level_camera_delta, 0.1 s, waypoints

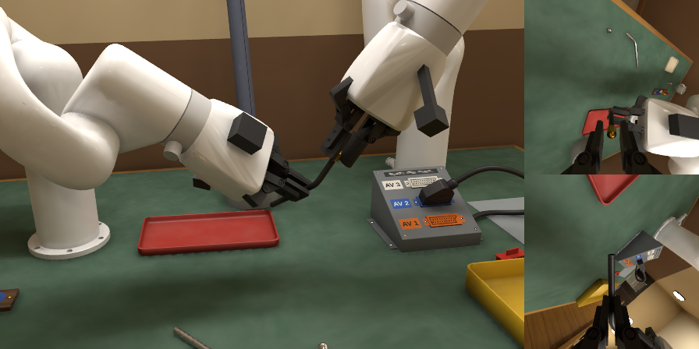R 32 253 650, 78 59 21, 23 -59 77, 7. L 102 193 639, -56 83 -3, -75 -52 -41, 21. Camera 1214, -1 35 94, 100 2 0

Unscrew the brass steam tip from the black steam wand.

R499500500500500501493 L500500500450576497500
